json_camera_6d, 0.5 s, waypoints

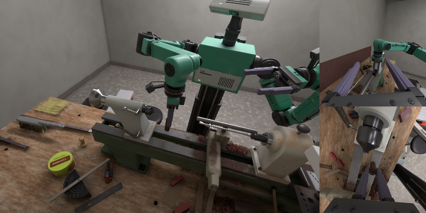R 38 58 585, -7 76 64, 7 -64 77, 20. L 293 -78 457, -99 8 -9, -12 -76 63, 80. Camera 660, 7 -76 -64
{"right": {"position": [0.038, 0.058, 0.585], "rotation": [-0.995, -0.095, 0.011, 0.069, -0.640, 0.765], "gripper": 0.020}, "left": {"position": [0.293, -0.078, 0.457], "rotation": [0.016, -0.639, -0.769, -0.120, -0.765, 0.633], "gripper": 0.080}}

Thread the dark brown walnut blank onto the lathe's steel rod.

{"right": {"position": [0.040, 0.056, 0.592], "rotation": [-0.993, 0.012, -0.117, -0.097, -0.647, 0.756], "gripper": 0.011}, "left": {"position": [0.293, -0.078, 0.457], "rotation": [0.016, -0.640, -0.768, -0.121, -0.764, 0.634], "gripper": 0.080}}
